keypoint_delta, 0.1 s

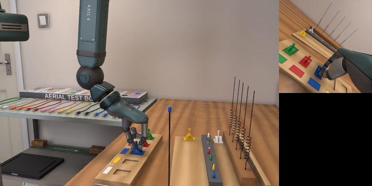R -10 296 740, 8 100 4, 95 -7 -32, 0, tips 15 36 125, 16 54 125, 7 44 68. Base. Camera 342, 0 19 98, 100 1 0

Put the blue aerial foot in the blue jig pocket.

R500502500495501501506500498t500494500i499507500m500500501 B500500500
